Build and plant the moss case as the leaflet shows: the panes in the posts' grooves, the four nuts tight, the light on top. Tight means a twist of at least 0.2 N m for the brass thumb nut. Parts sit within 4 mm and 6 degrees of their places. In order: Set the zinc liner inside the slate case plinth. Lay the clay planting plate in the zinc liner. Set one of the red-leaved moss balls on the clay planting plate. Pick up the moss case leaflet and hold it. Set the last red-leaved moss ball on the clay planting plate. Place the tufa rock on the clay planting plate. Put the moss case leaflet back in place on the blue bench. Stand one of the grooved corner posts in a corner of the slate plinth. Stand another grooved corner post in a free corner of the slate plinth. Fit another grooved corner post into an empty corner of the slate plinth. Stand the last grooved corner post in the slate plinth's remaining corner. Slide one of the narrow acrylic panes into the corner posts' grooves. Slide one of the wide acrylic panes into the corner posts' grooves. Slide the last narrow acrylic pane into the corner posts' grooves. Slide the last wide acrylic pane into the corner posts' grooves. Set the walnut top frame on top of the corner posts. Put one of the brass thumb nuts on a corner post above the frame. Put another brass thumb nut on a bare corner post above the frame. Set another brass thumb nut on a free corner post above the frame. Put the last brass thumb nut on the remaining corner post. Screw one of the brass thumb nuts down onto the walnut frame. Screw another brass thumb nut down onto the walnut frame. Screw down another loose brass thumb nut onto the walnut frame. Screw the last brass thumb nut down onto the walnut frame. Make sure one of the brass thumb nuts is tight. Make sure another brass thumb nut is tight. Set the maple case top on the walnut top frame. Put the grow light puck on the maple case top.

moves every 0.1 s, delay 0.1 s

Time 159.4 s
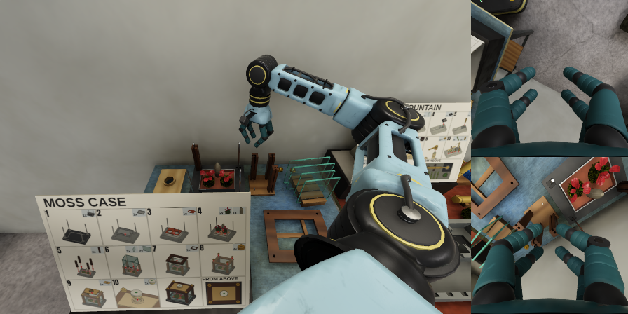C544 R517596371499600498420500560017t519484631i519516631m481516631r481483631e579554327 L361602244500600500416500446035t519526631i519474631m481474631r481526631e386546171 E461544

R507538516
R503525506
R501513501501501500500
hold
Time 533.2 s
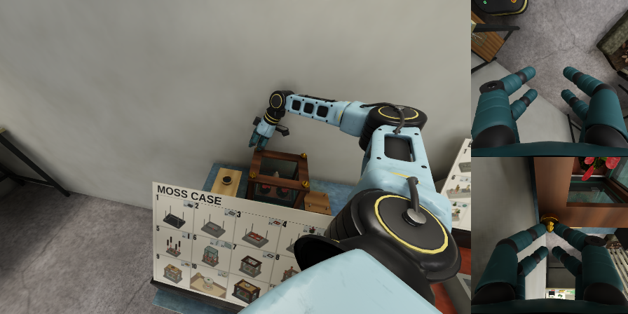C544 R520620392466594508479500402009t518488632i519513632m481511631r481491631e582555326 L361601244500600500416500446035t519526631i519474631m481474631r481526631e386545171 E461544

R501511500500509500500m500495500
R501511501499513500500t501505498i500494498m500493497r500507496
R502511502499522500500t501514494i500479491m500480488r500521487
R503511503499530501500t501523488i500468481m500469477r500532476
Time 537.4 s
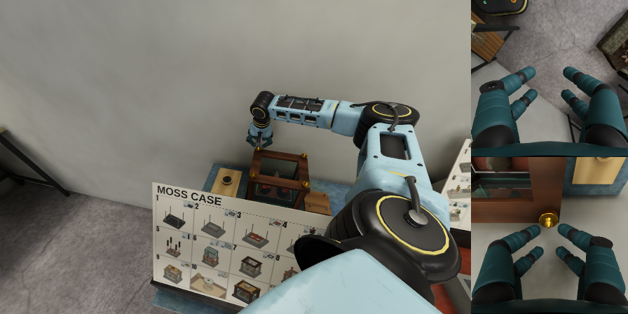C544 R525619395507594534402499521024t517480631i519520631m481518631r481482631e579555327 L361601244500600500416500446035t519526631i519474631m481474631r481526631e387545171 E461544

R500497499
hold
hold
hold
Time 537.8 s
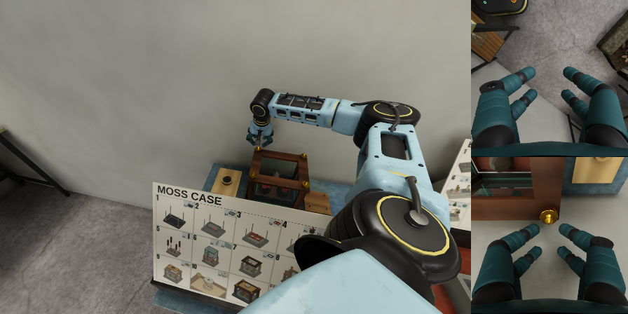C544 R525617395507594534402500522025t518480632i519520631m481519631r481481631e579554327 L361601244500600500416500446035t519526631i519474631m481474631r481526631e387545171 E461544

hold
R500486498t500499500i500501500m500502501r500498500
R499473495499500500500
R495466478494500501500m500501500
R491468458488500502500m500501500
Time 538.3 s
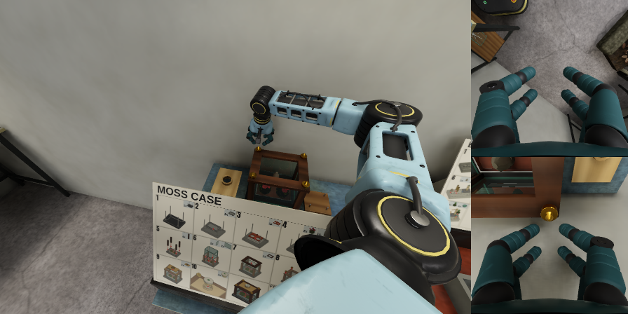C544 R525614395507594534402499522026t518479632i519521631m481520631r481479631e580554327 L361601244500600500416500446035t519526631i519474631m481474631r481526631e387545171 E461544

R486479438483500504500
R483491426480500504500
R482508425479500504500
R484521431480500504500
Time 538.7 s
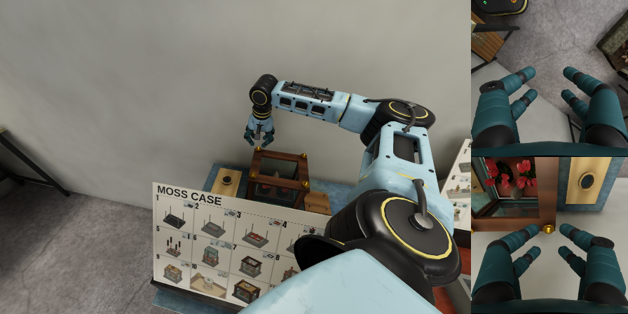C544 R521606379504598519402499522026t518479632i519521631m481521631r481479631e583553325 L361601244500600500416500446035t519526631i519474631m481474631r481526631e387545171 E461544

R489532450485500503500
R494536470490500502500
R498534485
R500529494
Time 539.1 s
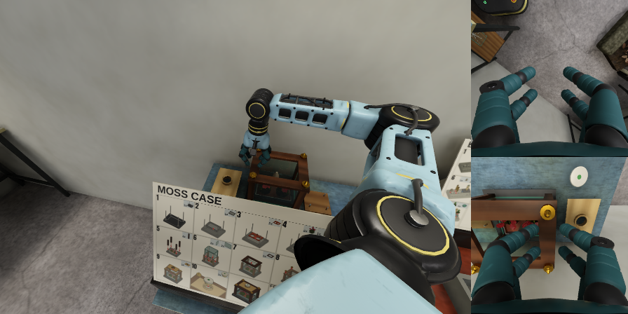C544 R516614361500600502402500522026t518479632i519521631m481521631r481479631e584554324 L361601244500600500416500446035t519526631i519474631m481474631r481526631e387545171 E461544

R501519497
hold
hold
hold
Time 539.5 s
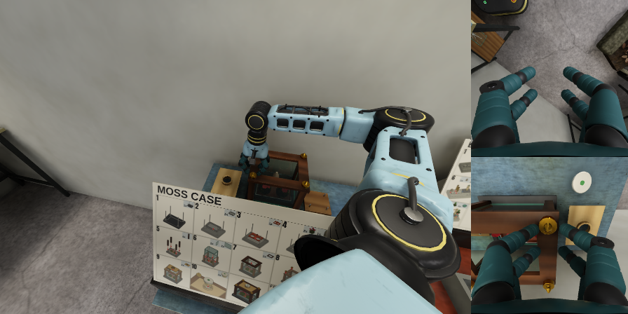C544 R516622359500600500402500522026t518479632i519521631m481521631r481479631e584556324 L361601244500600500416500446035t519526631i519474631m481474631r481526631e387545171 E461544

hold
R501499500t500506500i500494500m500494500r500505500
R502499500
Rt500506500i500494500m500494500r500505500
R502500500t500506500i500494500m500494500r500505500
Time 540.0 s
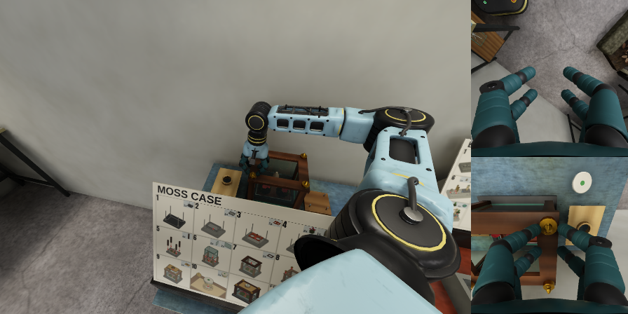C544 R516622359500600500402500522018t518483632i519517631m481517631r481482631e584556324 L361601244500600500416500446035t519526631i519474631m481474631r481526631e387545171 E461544

R501501499t500506500i500494500m500494500r500505500
R501502499t500506500i500494500m500494500r500505500
R501504499t500501500i500494500m500494500r500505500
R501507499t500500499i500499499m500494500r500505500
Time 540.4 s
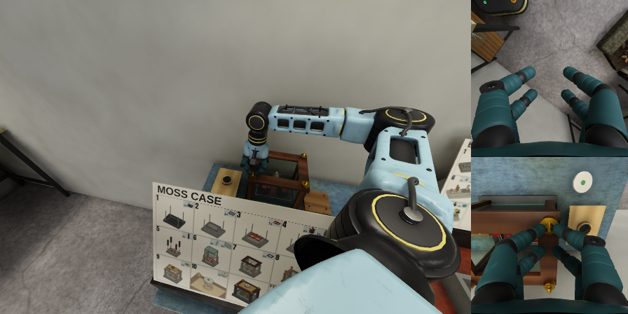C544 R517622359500600500402500522008t518488632i519512632m481511631r481487631e584556324 L361601244500600500416500446035t519526631i519474631m481474631r481526631e386545171 E461544

R500510499m500495500r500505500
R501512500r500505500
Rt501507498i500490497m500492496r500507497
R501512500t501516493i500476489m500478487r500521488
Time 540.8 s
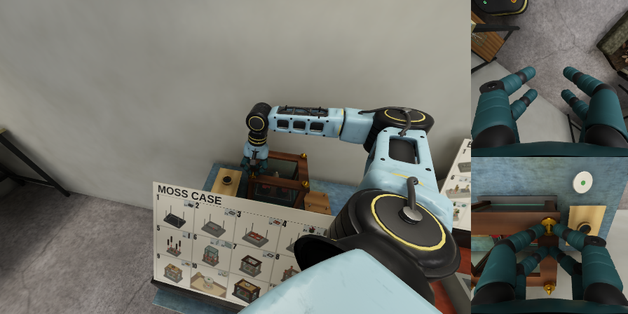C544 R517623360500600500402500522009t518487631i519512631m481506632r481492632e584556325 L361601244500600500416500446035t519526631i519474631m481474631r481526631e387545172 E461544

R501512500500502500500t501525487i500464478m500467476r500532477
R502512499500505500500t500527485i500461474m500466473r500533474
R502511499501508499500
R502511499501509499500t501527485
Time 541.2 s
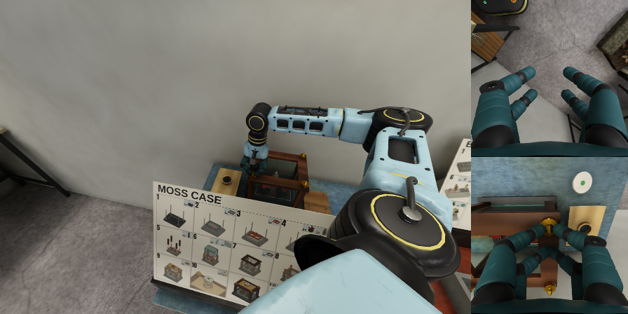C544 R517623360499600499403499524008t518487631i519512631m481504631r481494630e583556325 L361601245500600500416500446035t519526631i519474631m481474631r481526631e386545173 E461544

R502511500501509499500r500532475
R502511500501508499500
R502511500
hold
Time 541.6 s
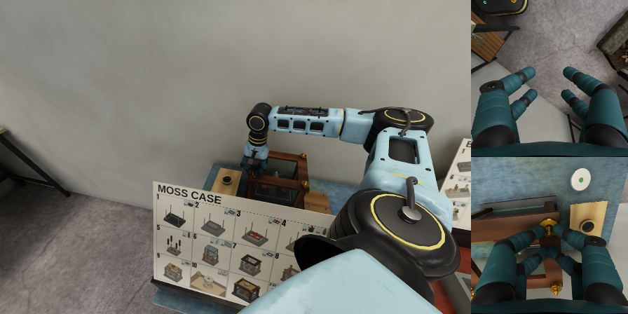C544 R517623360499600499405500533008t517487631i519512631m481504631r481494630e584556325 L361601245500600500416500446035t519526631i519474631m481474631r481526631e386545173 E461544

hold
hold
R502511500501504499500
R502511500501506499500
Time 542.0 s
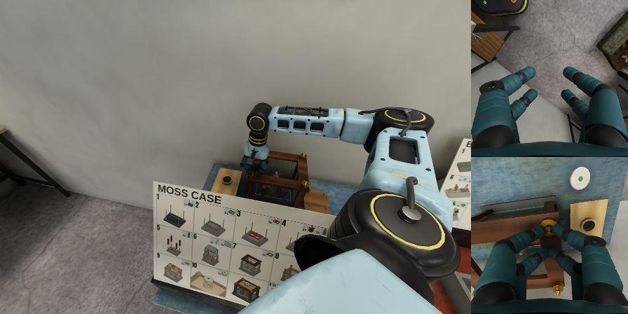C544 R517623360499600499406500535008t516487631i519511631m481504631r481494630e584556325 L361601245500600501416500446035t519526631i519474631m481474631r481526631e386545173 E461544

R503511500501509499500
R503511500501511499500
R503511500500511499500
R503511500500510499500
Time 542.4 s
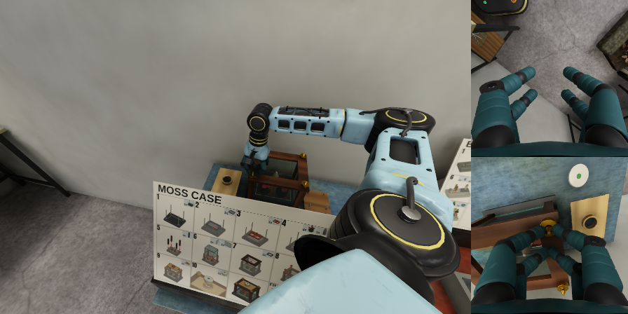C544 R517623360499600500410500543007t516488630i519511631m481504631r481494630e584556325 L361601245500600501416500446035t519526631i519474631m481474631r481526631e386545173 E461544

hold
hold
hold
R502511500501502499500
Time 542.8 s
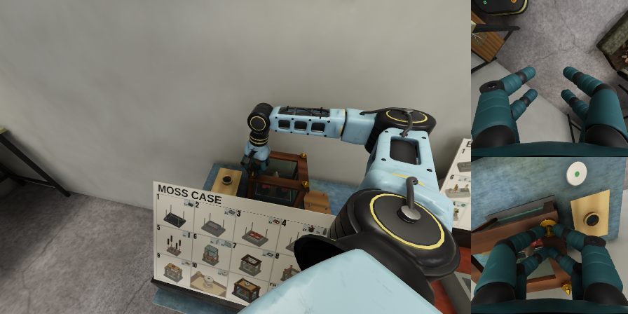C544 R518623360499600499412500548007t516488630i519511631m481504631r481494630e584556325 L361601245500600501416500446035t519526631i519474631m481474631r481526631e386545173 E461544

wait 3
R502506500t502524487i500466478m500470477r500529479
R502501500t501512494i500481490m500487490r500513491
R502498500t501497499i500502499m500509499r500493499
R502496500501500499500t501491501i500510501m500517501r500485501
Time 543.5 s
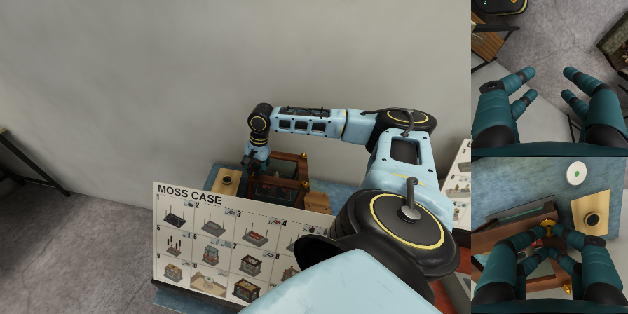C544 R518622359499600499413500548008t516487630i519511630m481504630r481494630e585556324 L361601244500600500416500446035t519526631i519474631m481474631r481526631e387545172 E461544

R500496500501493500500t501490501i500512501
R498496499501484500500t502493501
R495498500500478500500t502498500i500504500 L501500498
R494499500500477500500e494497506
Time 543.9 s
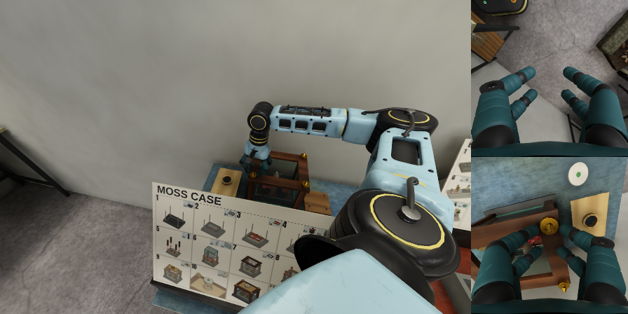C544 R517621359500600500408500540028t518478631i519522631m481520631r481480631e585556323 L361601244500600500416500446035t519526631i519474631m481474631r481526631e386545171 E461544

R496500501500483500500i500499500
R499500500500490500500t500501500
hold
R501500499
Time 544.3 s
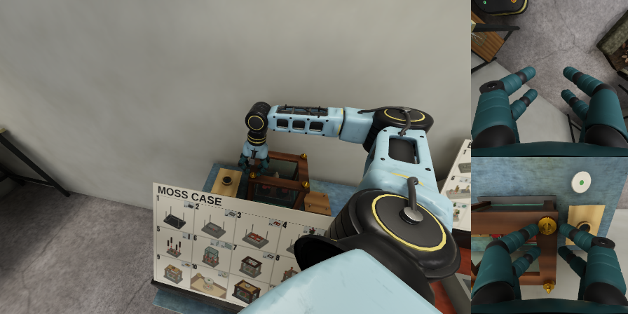C544 R516622359500600500403500523026t519479631i519521631m481521631r481479631e584556324 L361602244500600500416500446035t519526631i519474631m481474631r481526631e387545171 E461544

hold
hold
R500488499
R503475500501500500500
R514462505503500499500
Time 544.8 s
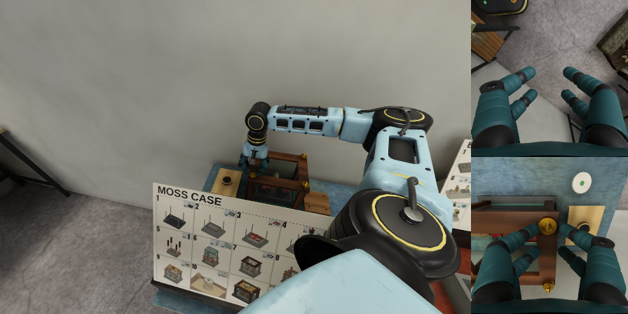C544 R516621359500600500402500522026t519479631i519521631m481521631r481479631e584556324 L361601244500600500416500446035t519526631i519474631m481474631r481526631e387545171 E461544

R529458511505500499500
R548468519508500498500
R563481526511500497500
R573492530513500497500e532505465
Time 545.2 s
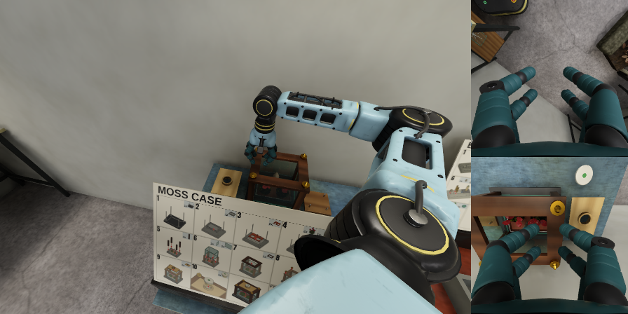C544 R523609362501600504402500522026t519479631i519521631m481521631r481479631e589554320 L361602244500600500416500446035t519526631i519474631m481474631r481526631e387545171 E461544

R577497532514500496500e531508463 Le499503501
R579499533514501496500e527509463
R578501532514501496500e523508465
R573508530513500496500
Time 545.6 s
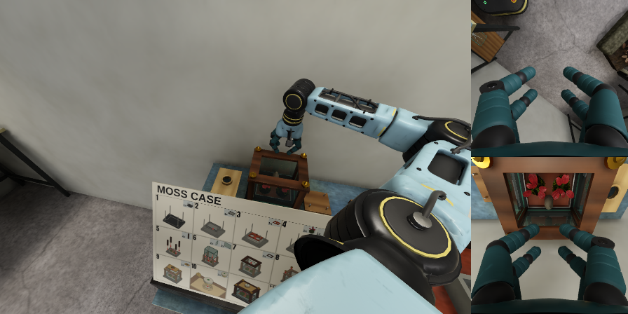C544 R547607373504598519402499522026t519479631i519521631m481521631r481479631e599555308 L361601244500600500416500446035t519526631i519474631m481474631r481526631e386545171 E461544

R565516526512500496500
R546524519509500497500
R527529510
R512529504503500499500
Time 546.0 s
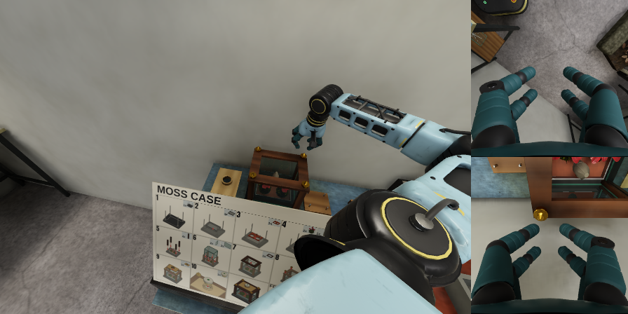C544 R568611383507595531402500522026t519479631i519521631m481521631r481479631e604557300 L361601244500600500416500446035t519526631i519474631m481474631r481526631e386545172 E461544

R505525501
R501517499
hold
hold
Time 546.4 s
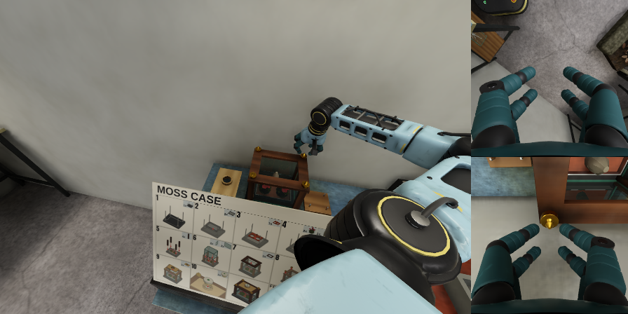C544 R571619384508594533402500522026t519479631i519521631m481521631r481479631e604557299 L361601244500600500416500446035t519526631i519474631m481474631r481526631e386545171 E461544

R500500499
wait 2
R500499500t500505500i500495500m500495500r500505500
R500499501
Rt500505500i500495500m500495500r500505500
